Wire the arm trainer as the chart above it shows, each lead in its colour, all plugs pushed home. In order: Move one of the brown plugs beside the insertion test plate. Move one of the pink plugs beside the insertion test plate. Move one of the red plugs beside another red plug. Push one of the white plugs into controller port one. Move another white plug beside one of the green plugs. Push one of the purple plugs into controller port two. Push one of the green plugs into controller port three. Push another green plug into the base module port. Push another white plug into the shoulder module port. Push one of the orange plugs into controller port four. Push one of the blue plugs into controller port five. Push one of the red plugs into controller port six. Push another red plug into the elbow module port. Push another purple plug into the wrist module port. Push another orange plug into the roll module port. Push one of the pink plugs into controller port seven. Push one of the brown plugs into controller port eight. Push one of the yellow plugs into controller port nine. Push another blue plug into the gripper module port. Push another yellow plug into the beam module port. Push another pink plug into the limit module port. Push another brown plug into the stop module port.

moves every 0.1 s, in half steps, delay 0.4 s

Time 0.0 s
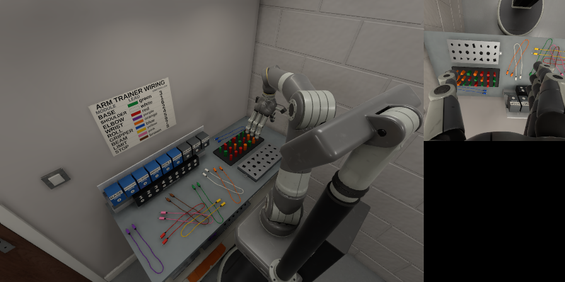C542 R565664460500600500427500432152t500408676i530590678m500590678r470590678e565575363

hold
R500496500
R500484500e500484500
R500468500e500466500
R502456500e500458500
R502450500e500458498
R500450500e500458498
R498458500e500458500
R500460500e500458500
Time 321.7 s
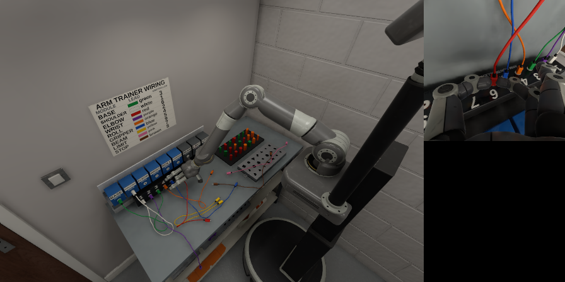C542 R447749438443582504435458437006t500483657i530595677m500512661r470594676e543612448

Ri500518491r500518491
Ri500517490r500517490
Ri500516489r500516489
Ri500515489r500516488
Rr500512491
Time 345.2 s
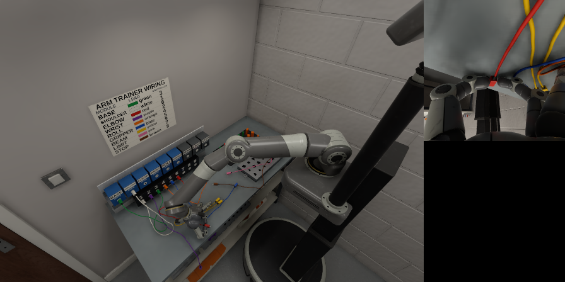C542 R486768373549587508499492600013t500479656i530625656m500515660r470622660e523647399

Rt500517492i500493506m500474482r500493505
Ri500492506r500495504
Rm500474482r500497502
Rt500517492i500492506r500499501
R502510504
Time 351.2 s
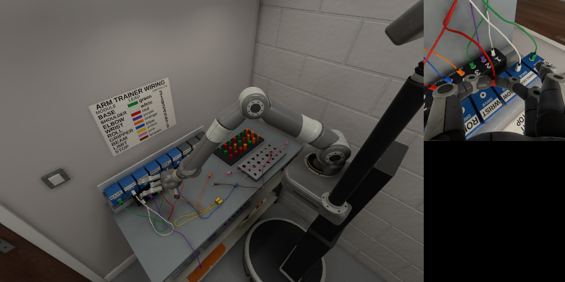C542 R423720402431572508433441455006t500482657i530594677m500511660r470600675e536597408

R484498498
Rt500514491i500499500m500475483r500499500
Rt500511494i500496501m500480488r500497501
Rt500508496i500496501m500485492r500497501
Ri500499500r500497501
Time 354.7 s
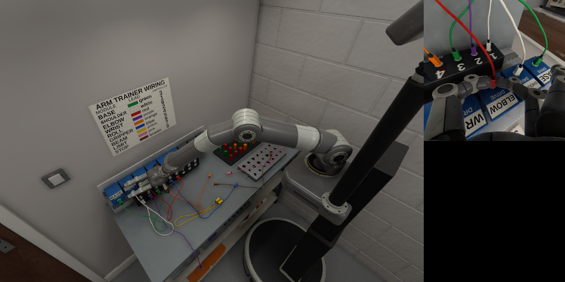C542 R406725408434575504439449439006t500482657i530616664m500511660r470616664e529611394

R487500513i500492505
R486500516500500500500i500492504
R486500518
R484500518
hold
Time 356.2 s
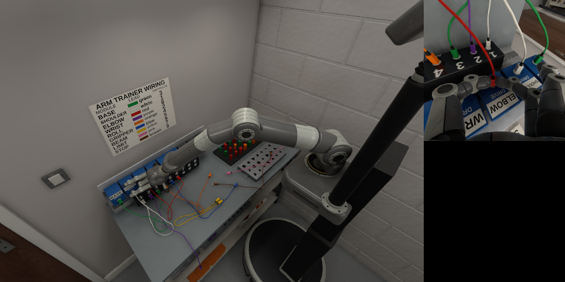C542 R405725409433574503440448439006t500482657i530596676m500511660r470612667e528612396

Rt500498500i500501500m500502500r500499500
Rt500497500m500503500r500500501
Rt500496500m500503500r500498502
Rt500491500i500514492m500512499r500503498
Rt500493500i500518489m500509499r500507495
Rt500498500i500519488r500508494
Ri500516489r500509493
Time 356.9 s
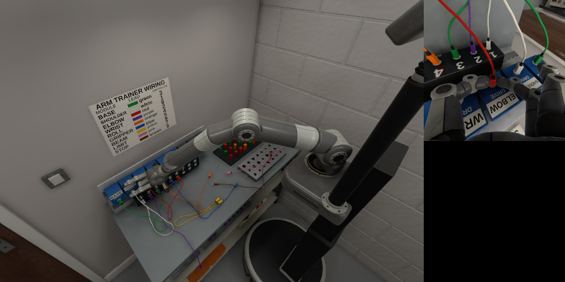C542 R405724409433574503439449439011t500479657i530596676m500514661r470613666e528612395

Rt500502500
Ri500506495
R502498500
R511494493i500502498
R523488487i500503497
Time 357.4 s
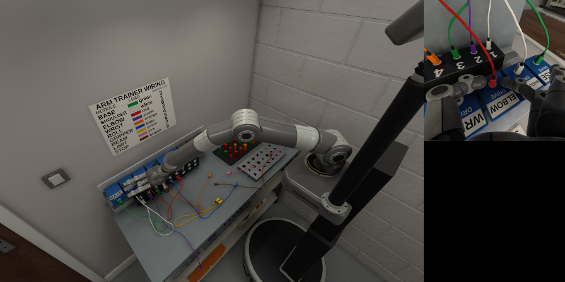C542 R405725409433575504439449439027t500473657i530618663m500523660r470621660e528612394

R533476486
R543468485
R554462478504502500500
R563462467508504499500i500504496e535434474
R568474444512506499500e534444428
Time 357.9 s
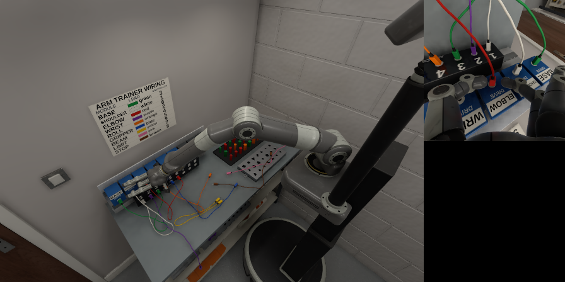C542 R408723407433575503439449439026t500474657i530622659m500523660r470625657e529609395

R571488430516510500500e533460396
R572498422520510500500e535472383
R574502421520510496500e539482381
R574504419517508494500e541488393
R572506420515506494500e540492409
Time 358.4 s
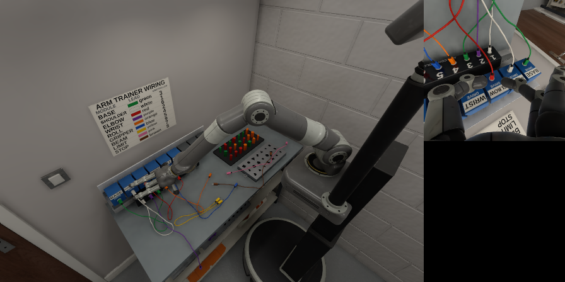C542 R422714399433574509438452438026t500474657i530622659m500523660r470625657e538592393

R572508420511504493500e538494425
R570512420507504491500
R570516422505502487500
R568520420500500484500
R566524422494498481500
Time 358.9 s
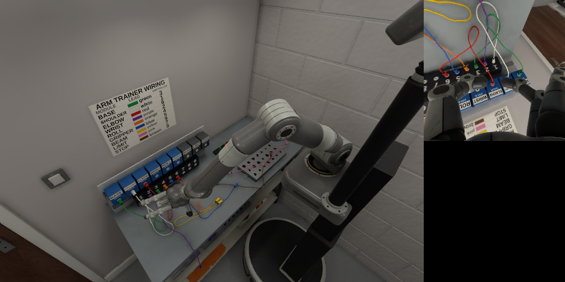C542 R442714377436573525433463436026t500474657i530622659m500523660r470625657e548587366

R566528422490496479500
R560536427487494477500
R555550432489494475500
R540572447496496478500
R522588465504498485500
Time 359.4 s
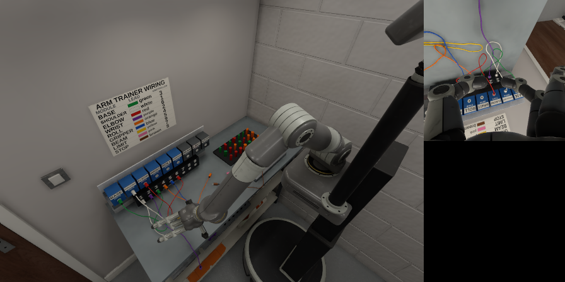C542 R461719355446580526429472436026t500474657i530622659m500523660r470625657e554584358

R505596487513498493500
R492590503518498498500
R489568511516500502500
R491544511511500505500
R495520507
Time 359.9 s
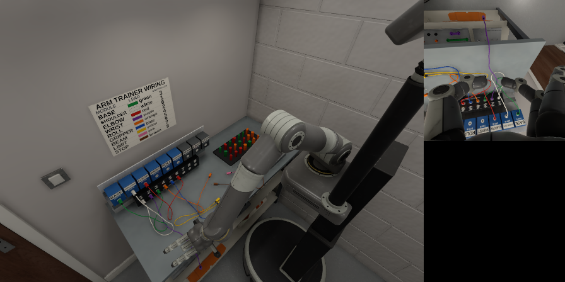C542 R474735340461590521427483434026t500474657i530622659m500523660r470625657e548592358

R498504502502498502500
hold
hold
R496512502
R490526505
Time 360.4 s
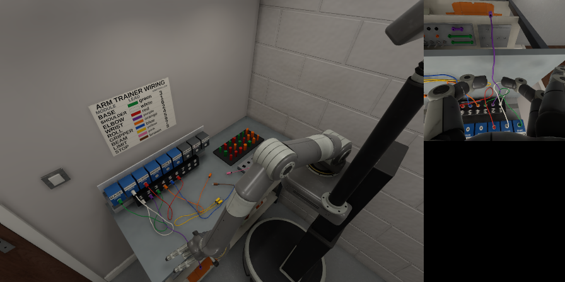C542 R472752341460586531427491432026t500474657i530622659m500523660r470625657e544608349

R489542507498502500500
R489550507
R491550507
R494542503
R498534500
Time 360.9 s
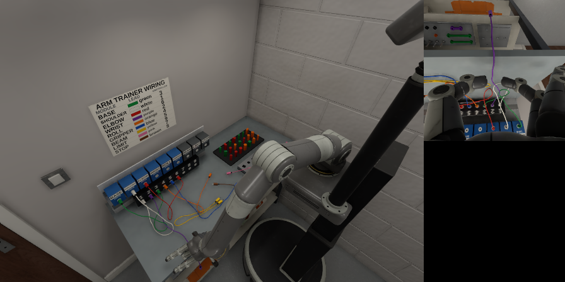C542 R471754342460586532427491432026t500474657i530622659m500523660r470625657e543611348

R500526500
R500514500
Rt500500502
hold
Rt500499503
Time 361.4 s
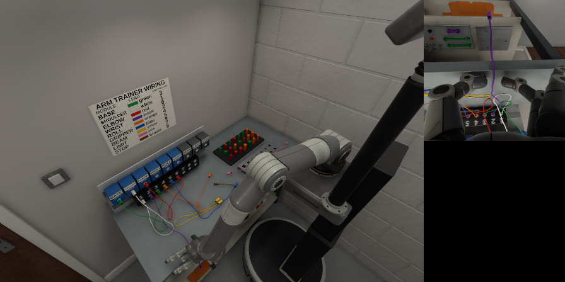C542 R469767343461586531427491432026t500474657i530622659m500523660r470625657e540622347

Rt500502503i500503498m500496500
R500510498t500503502m500495500
Rm500495500
Rt500503502m500495500
Rt500502502m500495500
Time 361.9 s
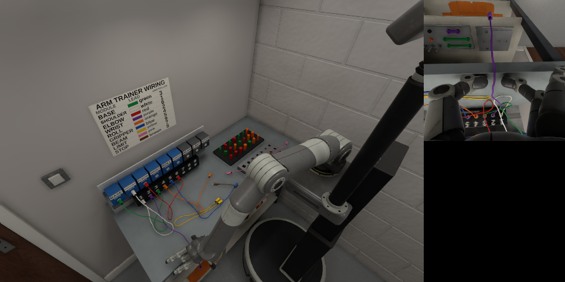C542 R469767343461586531427491432024t500476656i530622659m500523660r470625657e539623347

Rt500502502m500495500
Rt500502502m500495500
Rt500502502m500495500
Rt500503502m500495500
Rm500495500
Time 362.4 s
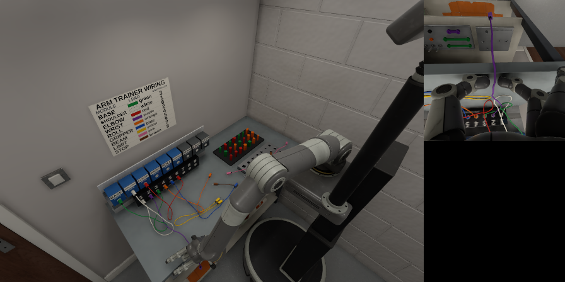C542 R469767344461586532427491432012t500479656i530624657m500515660r470625657e539623347

Rt500503502m500495500
Rt500503502m500495500
Rt500503501m500495499
Rt500504501m500495499
Rt500502500i500499501m500494497
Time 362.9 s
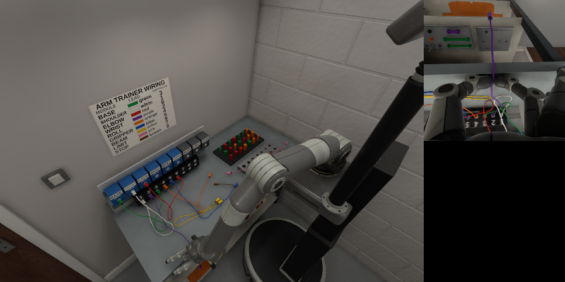C542 R469767344461586531427491432002t500483656i530625657m500508660r470625657e539623347

Rt500509495i500494505m500484489r500497503
Rt500515491i500493506m500474480r500493506
Rt500517490i500492506m500473478r500491508
Rt500516491i500492506m500474480r500492506
Ri500492506r500492506
Ri500492505r500494504
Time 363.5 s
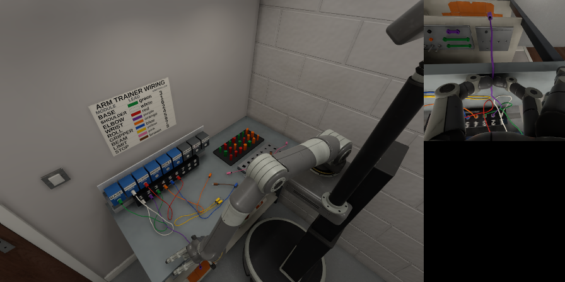C542 R469768344461586531427491432000t500486656i530623658m500505660r470624658e540623347

Ri500492505r500498501
Ri500492505
Ri500492505r500503498
Ri500492505
Ri500492505r500504497
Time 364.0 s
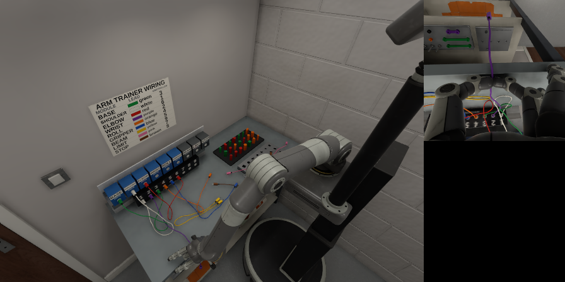C542 R469768344460586531427491432000t500486655i530611668m500504659r470608670e540623347

Ri500493504
Ri500495503
Ri500496502
hold
R500504500
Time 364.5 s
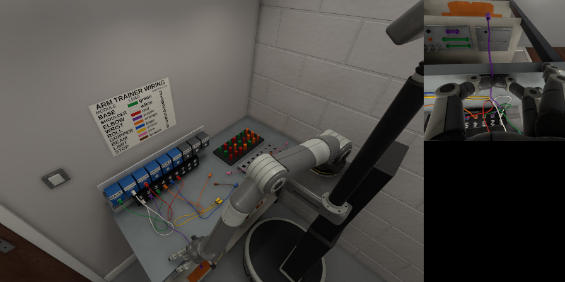C542 R469768343460586531427491432000t500486655i530604672m500504659r470604673e540623347

R500494502i500496502
R500478502i500496502
R498462504t500516491i500496502m500473479
R501452506500504502500i500497501
R502448504500506500500t500515492i500497501m500475481
R504442504500508500500t500512494i500496502m500479486r500504497
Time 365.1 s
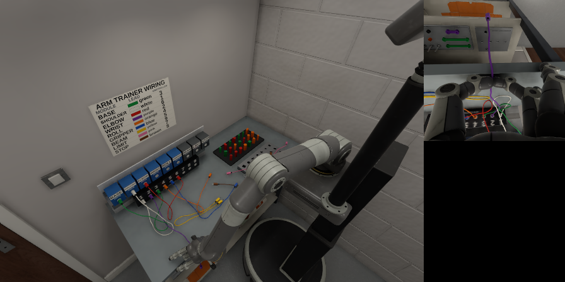C542 R469767343460586531428491432000t500487656i530600674m500504659r470602674e540622347

R507434509500512500500t500509496i500494502m500483490r500503498
R509428511500514500500t500508496i500496502m500484490r500505497
R509426513500516500500i500499500
R509428513502518498500t500511494i500502499m500481487r500507496
R507426513502520498500t500512493m500479484
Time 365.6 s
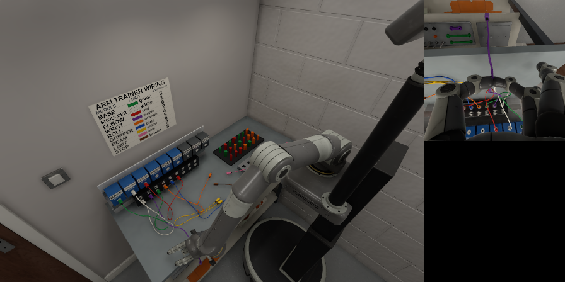C542 R469753344461586532424490435000t500487657i530595677m500504660r470601675e542611349

R502430516500522500500t500514492i500502499m500476482
R494438517500524500500t500516491m500474480
R486448516502524498500t500517489m500472477
R479462514502524498500m500471477
R473472515500526500500t500514492i500499501m500475482
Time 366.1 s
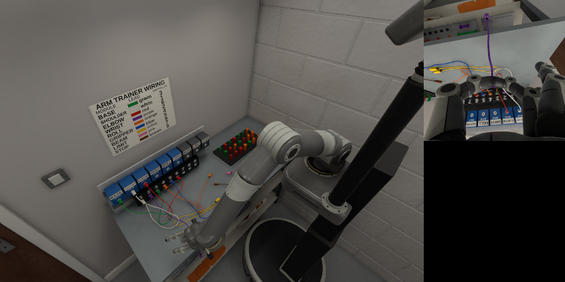C542 R471732348467586538415490448000t500487657i530593677m500504661r470607671e546597354

R470480515500526500500t500511494i500495502m500480486r500498501
R468488516502524500500t500508496m500485490
R465492514502522500500i500499500
R463494512500522500500i500502499r500498501
R463492514500524500500i500503499r500498501
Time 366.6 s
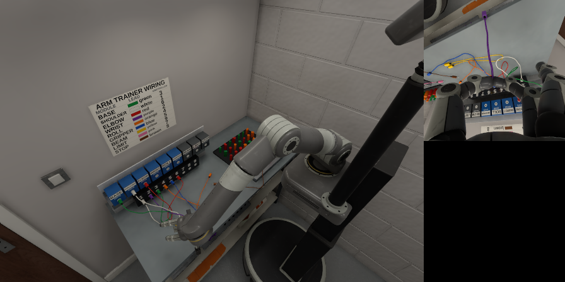C542 R466721352477586545405490470000t500487657i530594677m500505661r470607671e546594358

R464492516500524502500i500503499r500498501
R464494516500522502500t500509495m500483489r500498501
R463494514500522500500t500511494m500481487r500498501
R463494514500522500500t500508496m500485490r500497501
R463494514500524500500
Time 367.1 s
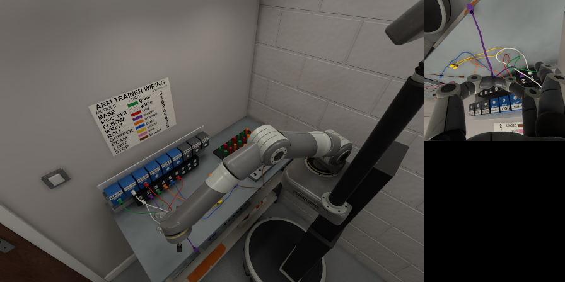C542 R457718356488586549401491492000t500487657i530593677m500505661r470603673e540604359

R465494514500524500500r500498501
R467494514500522500500t500510495m500483488r500497501
R471496513502518502500t500512493m500479485
R479498508502512502500t500513492m500477483r500497501
R490498503500506500500t500515491m500474481r500498501
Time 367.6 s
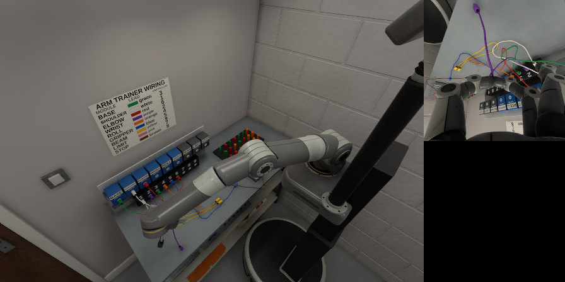C542 R447717360499586550402491515000t500487657i530594677m500505661r470599674e534619360

Rt500517489m500472478
Rr500498501
Rt500514492i500498501m500477483r500496501
Rt500510494i500495502m500482487r500494502
R502500502500502500500t500508496i500497501m500485490r500497501
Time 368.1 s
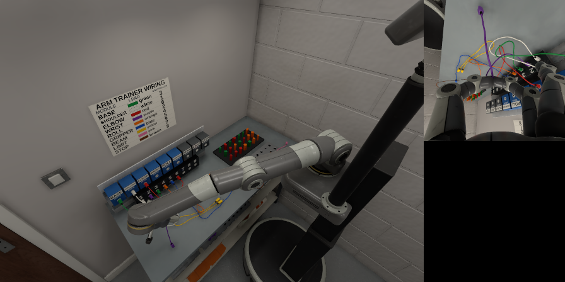C542 R442716362505586550404491527000t500487657i530594677m500504661r470596676e530640362

R513506507500504500500i500500499r500501500
R528512513500508500500i500503499
R542516515500514500500t500509495m500483489r500503499
R552518516500516500500t500511493i500503499m500480486
R556520516500518500500t500513492m500478484
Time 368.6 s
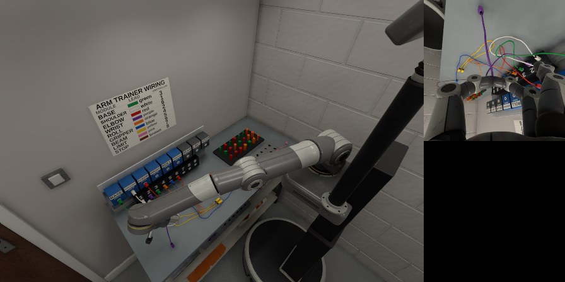C542 R442716363506586550404490528000t500487658i530590678m500505661r470591678e530641362

R556518516500520500500t500515491m500475481
R558518514500520500500t500516490m500473479e504458516
R558518512500522500500t500518488m500471476e504464516
R555518510500522500500t500516490m500473479
R555520506498522498500t500515490i500499500m500474480
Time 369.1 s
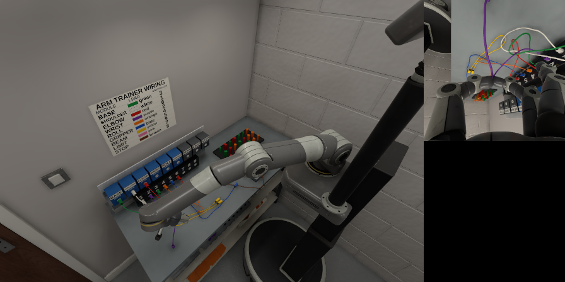C542 R455721367513586549409490541000t500487657i530594676m500504661r470594677e532623362

R553526504498522498500t500512492i500498501m500478484r500499500
R547534505500520500500t500512493m500479485
R540544502500518500500t500510494m500482487
R534552498500518498500t500508495m500484490
R524556497500516498500i500501500r500501500
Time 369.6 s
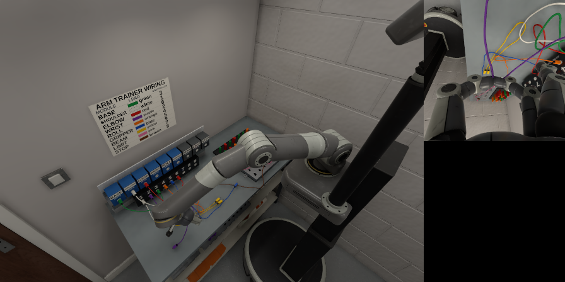C542 R471727369522586545419490559000t500487657i530594676m500504661r470594677e533614365

R516558498500512500500
R514558496498510500500i500501499
R513560494498510500500t500510495m500483489r500501500
R511560495500510502500t500511493m500481486
R510558495500510502500t500513492i500501500m500478484
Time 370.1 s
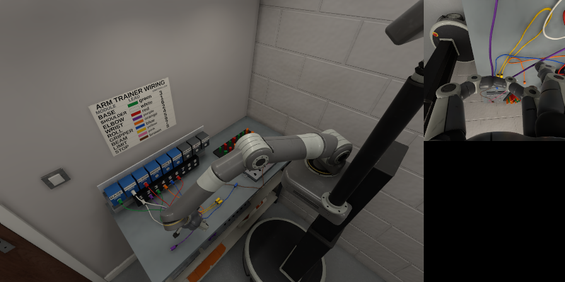C542 R480741369530586541430490571000t500487658i530593677m500504661r470593677e532618366

R510548497500508500500t500511493i500499501m500481486r500499500
R508534499498506500500t500513492i500499501m500478484
R504518500t500515491m500475481
Rt500516490m500473479r500501500
R504500498t500518488m500471476
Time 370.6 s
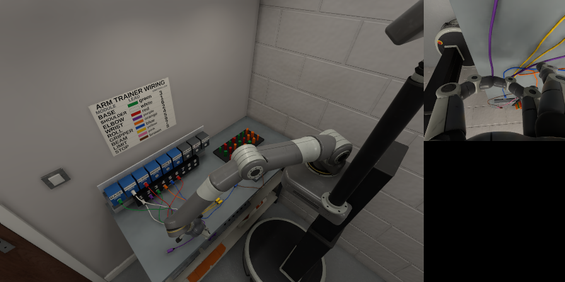C542 R483757368534586539437490577000t500487658i530596676m500504661r470595677e529630366

hold
Rt500517489i500498501m500472477r500501499
Rt500509493i500507496m500483485r500509495
Rt500496498i500517490m500504495r500517491
Rt500488502i500523485m500517499r500522487
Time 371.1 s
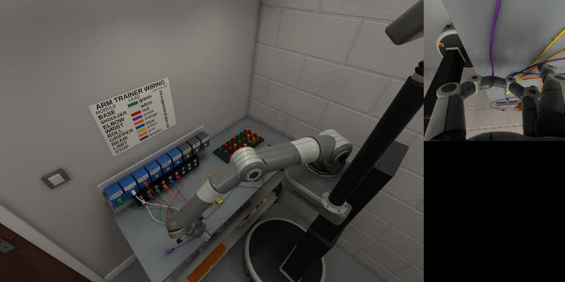C542 R483760368534586537439490578000t500488657i530597675m500505661r470595677e529633366

Rt500486502i500521485m500519500r500518488
Rt500488502i500514489m500516502r500511491
Rt500495500i500506495m500506501r500506494
Rr500505496
Rm500499500
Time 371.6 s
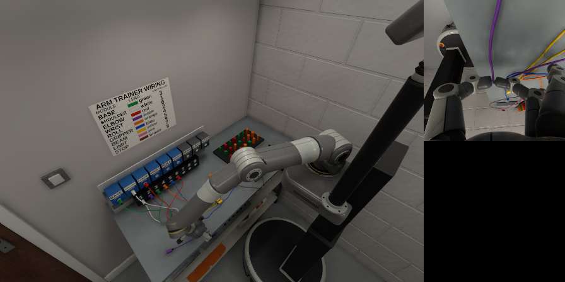C542 R484760367534586537439490578010t500481657i530616664m500515659r470615665e529633366

Rm500499500
R500496500r500505496
R500480500
R500462502r500502498
R498448502500494498500
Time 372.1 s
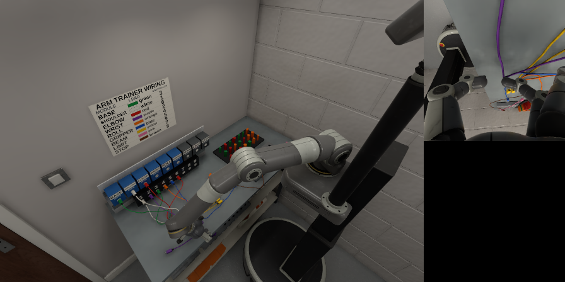C542 R484760367534586537439491578027t500474658i530625657m500524660r470621660e529633366

R496442502497486494500
R492452503497478490500
R490466503497472490500
R490474503497468488500
R488474503497466488500
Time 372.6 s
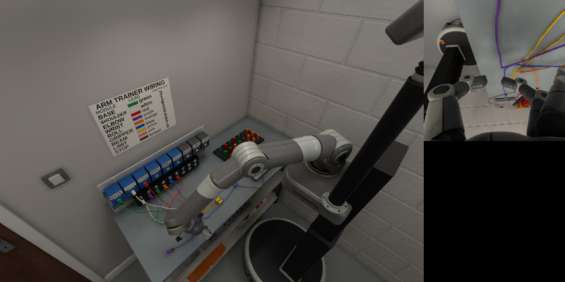C542 R483751368534586538436491576026t500474658i530625657m500524660r470625657e529627366

R488476501497466490500
R486476502499466490500
R486478500499466492500
R484480498499466492500
R483482496501464492500
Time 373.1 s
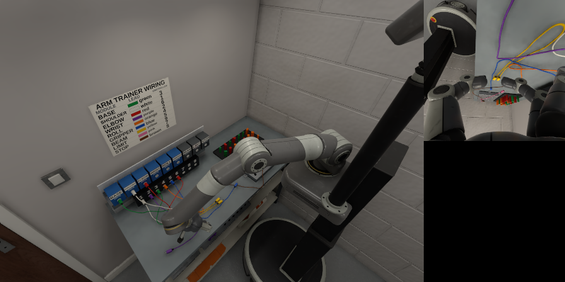C542 R480742369530585544416501555026t500474658i530625657m500524660r470625657e531621366

R481486496501464492500
R479488492501464494500
R479492492500464496500
R479496492500464496500
R479496490502464496500
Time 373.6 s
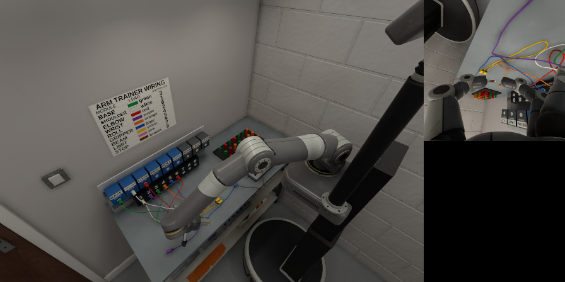C542 R476737368521583552403509524026t500474658i530625657m500524660r470625657e533618363

R479498490502462496500
R479500490500462496500
R481500490500464498500
R481500490500464498500
R481500490500464498500e505482506
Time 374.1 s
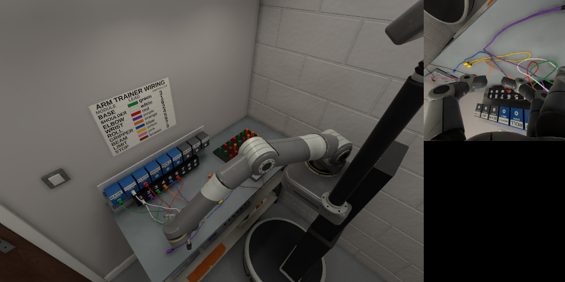C542 R469735366506582557402514489026t500474658i530625657m500524660r470625657e534617360

R481498488500464498500
R481498490500464500500
R483500490498462500500
R483500488498462500500
R483500488498464500500
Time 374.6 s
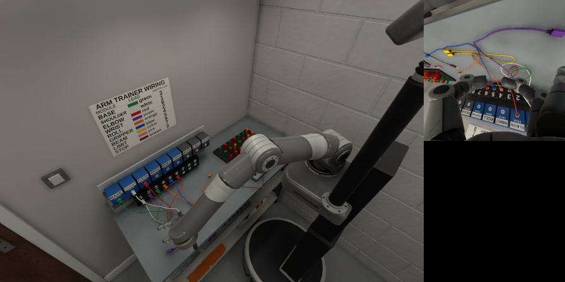C542 R463735363488582556412517456026t500474658i530625657m500524660r470625657e536613359

R483500488496464500500
R483500488496464500500
R485502488496464500500
R482502486496464500500
R484504486496462500500
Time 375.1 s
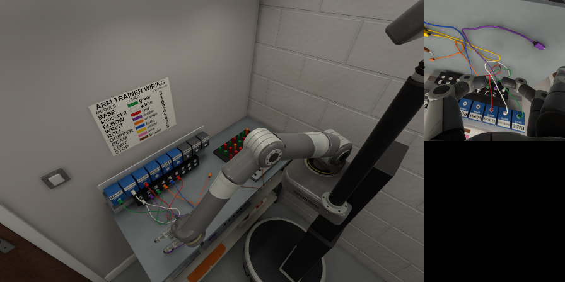C542 R457735359470583547433517428026t500474658i530625657m500524660r470625657e538607360

R484506486494462501500
R485506488494464501500
R485508488494464499500
R486512485492464499500
R486514485492464501500
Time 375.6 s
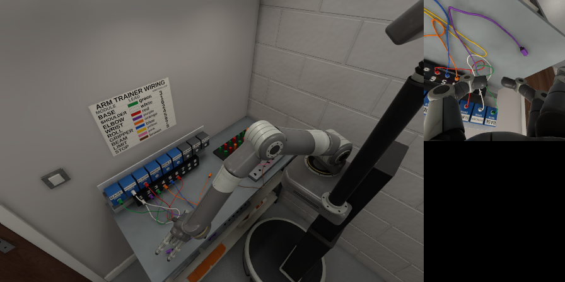C542 R452736355456584531463514408026t500474658i530625657m500524660r470625657e538603364

R489516487492464499500
R490518485490464499500
R489520487490464499500e485512532
R493522487490464497500e481518542
R491522487488466497500e479522545
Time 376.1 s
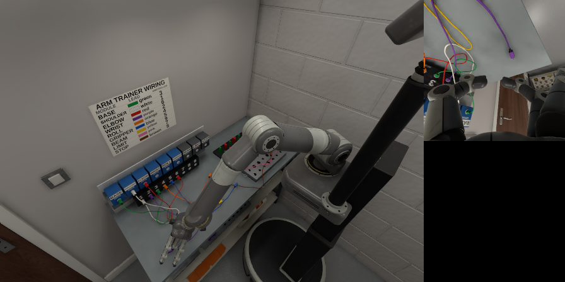C542 R448740350450586510496509400026t500474658i530625657m500524660r470625657e537601369

R493524487488466497500e487522509
R494528487487466495500e495528472
R492524483487470495500e492532481
R497522490491478495500e488528503
R498512498494486499500e489520511
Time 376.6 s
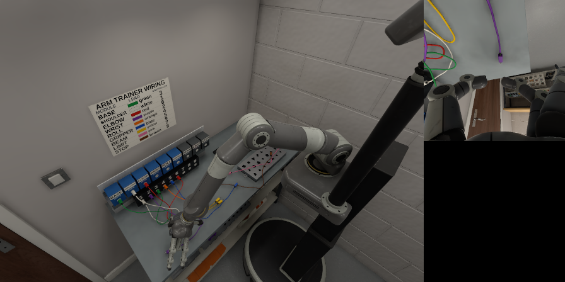C542 R446746346453587485530499404026t500474658i530625657m500524660r470625657e533605377

R500506500e495510509
R500500498498498500500e497504506
hold
hold
R496512496500504500500
